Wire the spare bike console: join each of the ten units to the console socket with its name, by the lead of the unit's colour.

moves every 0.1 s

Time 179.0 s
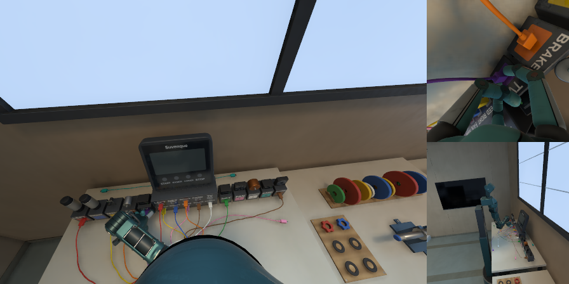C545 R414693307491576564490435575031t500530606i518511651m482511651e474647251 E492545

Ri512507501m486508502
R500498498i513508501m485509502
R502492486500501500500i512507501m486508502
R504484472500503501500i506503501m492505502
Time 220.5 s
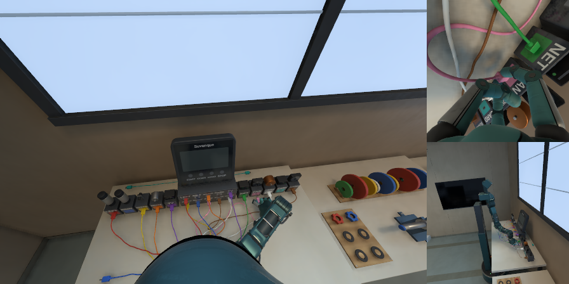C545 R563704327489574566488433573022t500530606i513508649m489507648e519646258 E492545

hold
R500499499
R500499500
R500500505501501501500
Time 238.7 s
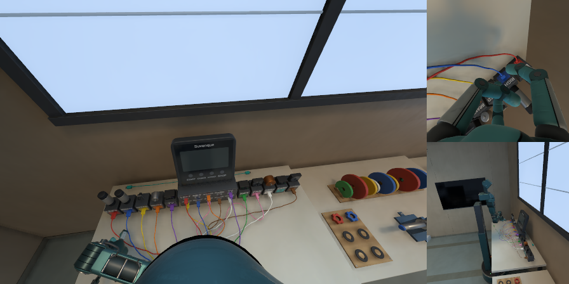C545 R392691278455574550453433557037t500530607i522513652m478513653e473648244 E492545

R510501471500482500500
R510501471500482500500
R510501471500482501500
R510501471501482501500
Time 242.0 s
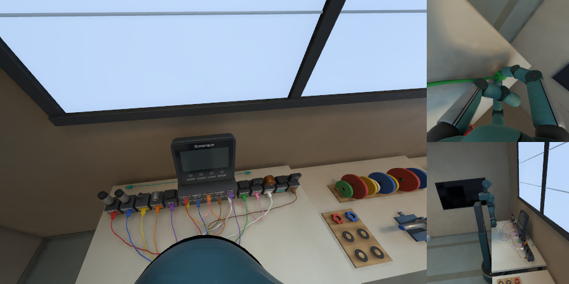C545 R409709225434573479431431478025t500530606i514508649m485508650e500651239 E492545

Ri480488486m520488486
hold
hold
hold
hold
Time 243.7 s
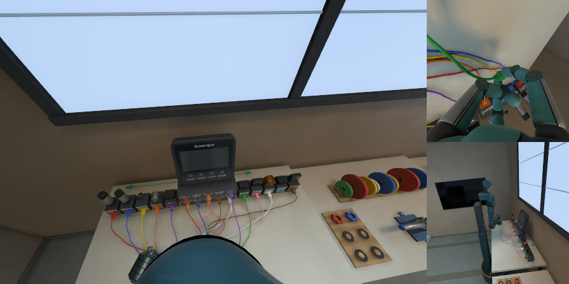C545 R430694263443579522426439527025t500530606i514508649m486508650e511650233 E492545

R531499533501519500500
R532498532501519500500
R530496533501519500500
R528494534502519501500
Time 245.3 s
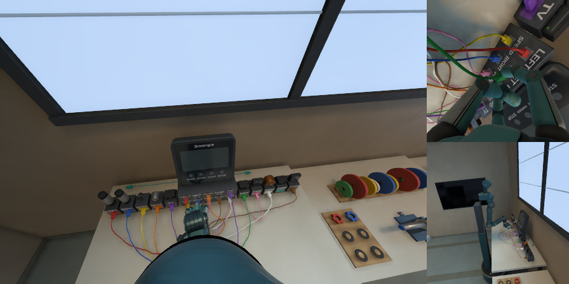C545 R479686312489571570488429570025t500529607i514508649m486508650e502650223 E492545

R498507515501503500500
hold
hold
hold
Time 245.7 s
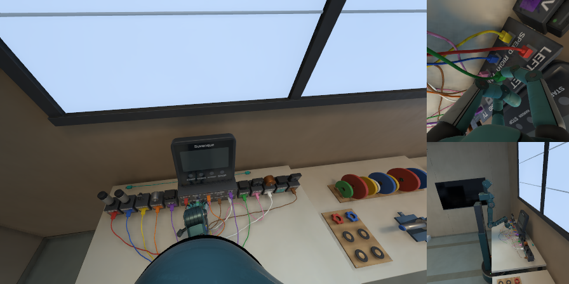C545 R479688315491570571490429570025t500530606i514508649m486508650e501650225 E492545

hold
hold
R498500506
R497500511501501501500
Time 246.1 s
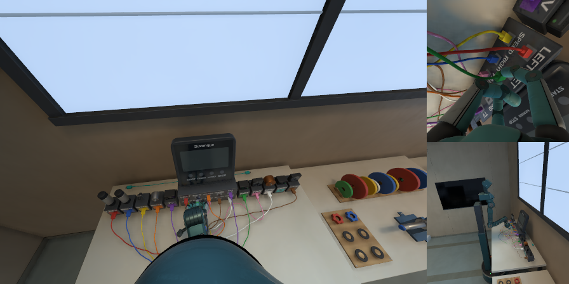C545 R479688316491570571490429569025t500530607i514508649m486508650e501650226 E492545

R498501515
R498501516
R498500515500499503500
R498500514500499504500
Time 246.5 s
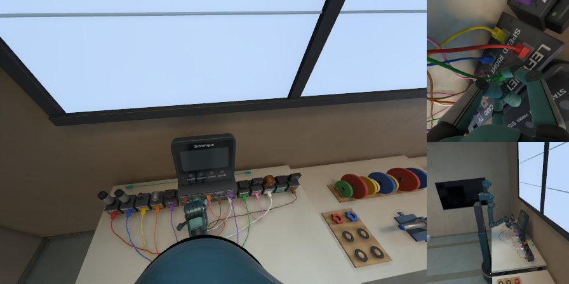C545 R478688322490570571492428569025t500530606i514508649m486508649e499651232 E492545

R498500514501500498500
R497501513501500493500
R498501511500500498500
R498500511500500506500
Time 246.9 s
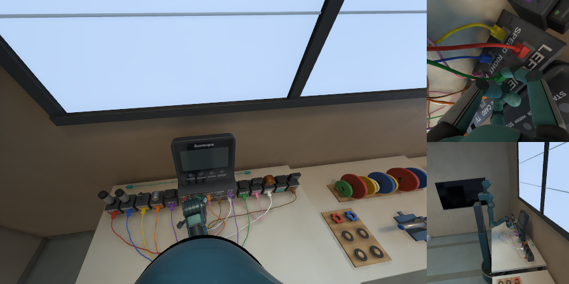C545 R478688324492570571489429570025t500530607i514508648m486508649e498651235 E492545

R498500511501500502500
R498500510502500494500
R498499507502500496500
R499499505501500502500
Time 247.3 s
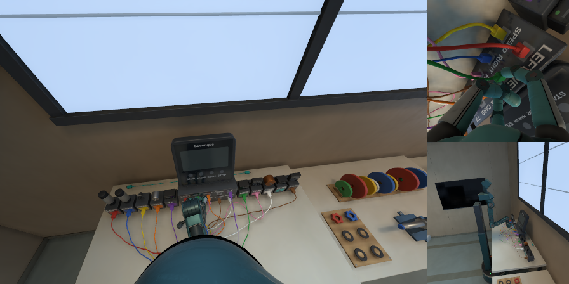C545 R478688324493570571488428569025t500530606i514508648m486508649e499651234 E492545

R499499504500500503500
hold
hold
hold
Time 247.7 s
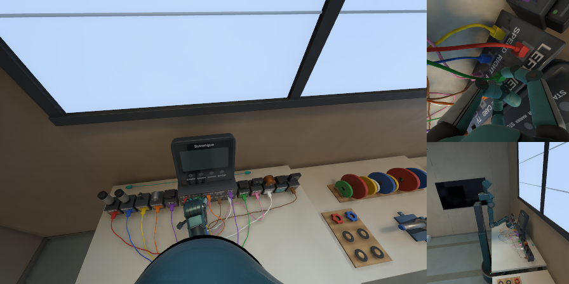C545 R478688323492570571490428569025t500530607i514508648m485508649e499651233 E492545

Ri497498497m503498497
Ri510506498m490506498
hold
Ri510506497m490506497
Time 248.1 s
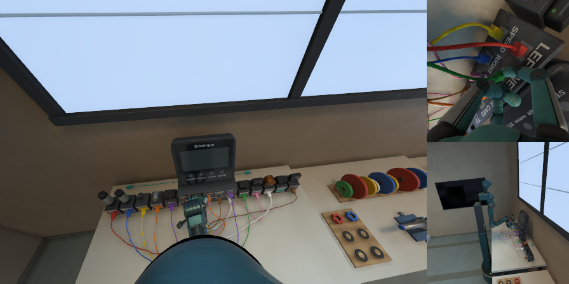C545 R477688324491569572490428569034t500530606i520511646m479512647e499651233 E492545

Ri507504502m493504502
Ri501501505m499500504
Ri497498504m506497504
Ri490494502m510494502
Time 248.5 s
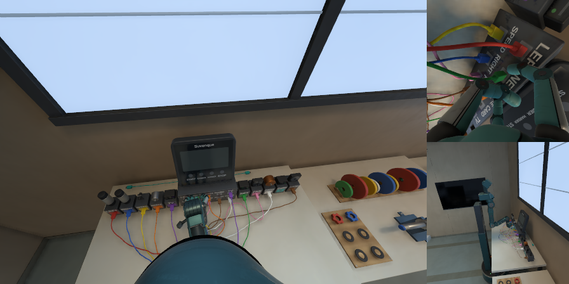C545 R477688324491569571490428569040t500530606i524514650m476514650e499651233 E492545

Ri490495502m505497503
Ri499499503m500500502
Ri504502502m497502502
Ri505503501m494503502
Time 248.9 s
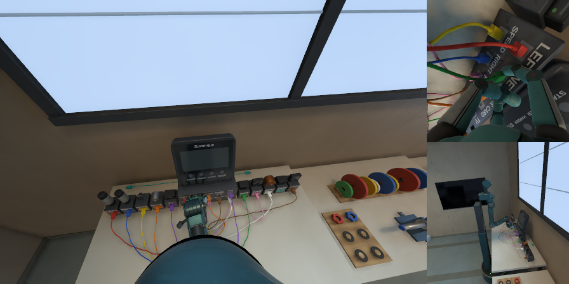C545 R478688323492570571490428569032t500530606i518510652m481511652e499651233 E492545

R500499498i508505501m492505502
R502492486i510506501m491505502
R506485473i505503500m492505501
R515482470i499499500m500500499
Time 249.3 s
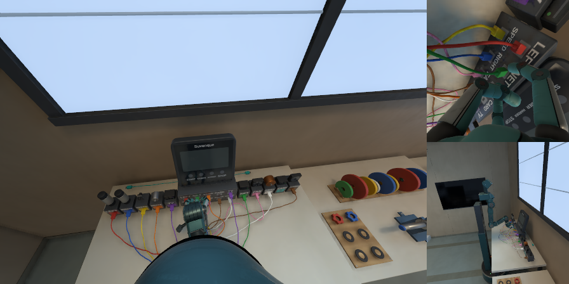C545 R479684317492570571490428569045t500530606i527516653m472516654e500650227 E492545

R525483475i496497500m505497499
R537487488501501499500
R544492500502502497500i497498500
R547497506501505495500m502499500
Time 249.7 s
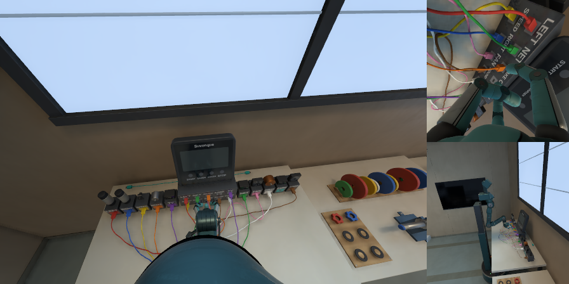C545 R493679312493568573490427568039t500530606i523513653m477513653e498649221 E492545

R547500507500507493500
R547505504500507492500
R548508500502507492500
R547506496505507492500
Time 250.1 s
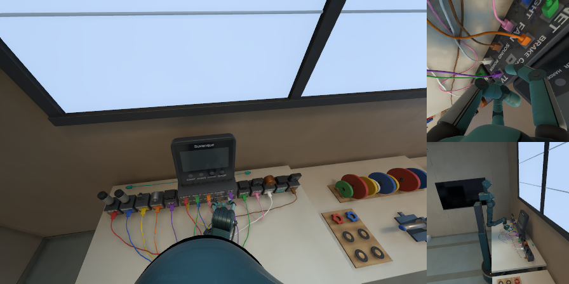C545 R514680313507568573489427568037t500530606i522513653m478513653e493650222 E492545

R547503492508507492500
R546499489510506492500
R544496487511506493500
R538494488510505493500
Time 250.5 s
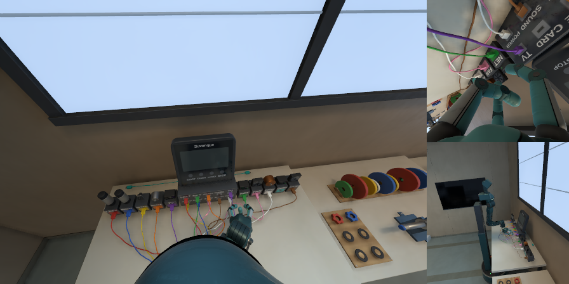C545 R535680309520556581487420559037t500530607i522513653m478513653e484648220 E492545

R532494490509504494500
R519496494
R507499498502501499500
hold
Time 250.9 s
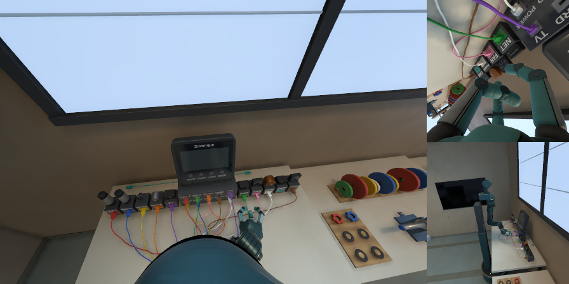C545 R544678306525548584484416552037t500530606i522513653m478513653e480648222 E492545

hold
hold
B494500495
B483500487
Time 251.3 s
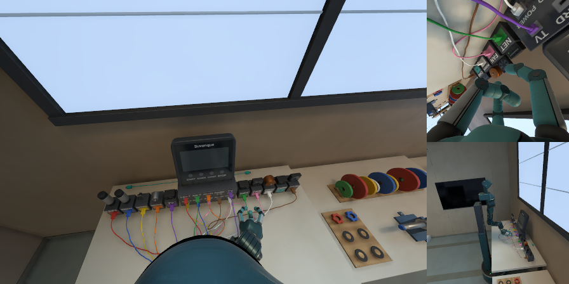C545 R544678306526548584484416552037t500530607i522513653m478513653e480648221 E492545

R500499498 B471501476
R501498495 B460501467
B451502460
R501499496 B443502454
